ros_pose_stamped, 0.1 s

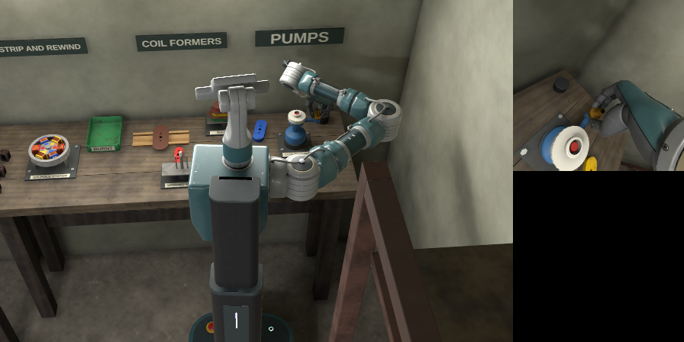R 542 -250 141, 0 0 -100, 36 -93 0, 18, tips 15 28 124, 24 62 125, 6 61 125, -10 43 56, -22 42 51. Base. Camera -1061 -71 1545, 69 1 -73, 3 -100 1
pose: {position: {x: 0.5424, y: -0.2500, z: 0.1406}, orientation: {x: 0.983, y: 0.184, z: -0.002, w: 0.000}}
gripper: {position: 0.0183}
thumb: {thumb_x: 0.0150, thumb_y: 0.0278, thumb_z: 0.1243}
index: {index_x: 0.0239, index_y: 0.0616, index_z: 0.1251}
middle: {middle_x: 0.0064, middle_y: 0.0606, middle_z: 0.1253}
ring: {ring_x: -0.0103, ring_y: 0.0430, ring_z: 0.0561}
little: {little_x: -0.0219, little_y: 0.0418, little_z: 0.0508}
base: {forward: 0.0000, left: 0.0000, turn_left: 0.000}

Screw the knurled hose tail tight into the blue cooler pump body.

pose: {position: {x: 0.5424, y: -0.2492, z: 0.1424}, orientation: {x: 0.981, y: 0.195, z: -0.002, w: 0.000}}
gripper: {position: 0.0178}
thumb: {thumb_x: 0.0148, thumb_y: 0.0269, thumb_z: 0.1243}
index: {index_x: 0.0233, index_y: 0.0621, index_z: 0.1251}
middle: {middle_x: 0.0070, middle_y: 0.0612, middle_z: 0.1253}
ring: {ring_x: -0.0105, ring_y: 0.0433, ring_z: 0.0560}
little: {little_x: -0.0213, little_y: 0.0413, little_z: 0.0516}
